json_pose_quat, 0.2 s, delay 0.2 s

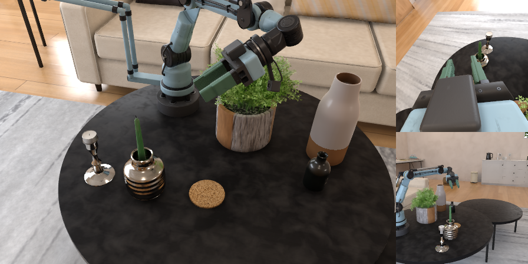R 402 195 768, 47 -74 -48, -86 -50 -8, 42. Camera 1006 341 1159, -75 -20 -63, -25 97 0
{"arm": {"position": [0.402, 0.195, 0.768], "rotation": [0.223, 0.736, -0.448, 0.457], "gripper": 0.042}}

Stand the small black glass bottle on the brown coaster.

{"arm": {"position": [0.384, 0.266, 0.730], "rotation": [0.121, 0.793, -0.484, 0.350], "gripper": 0.090}}
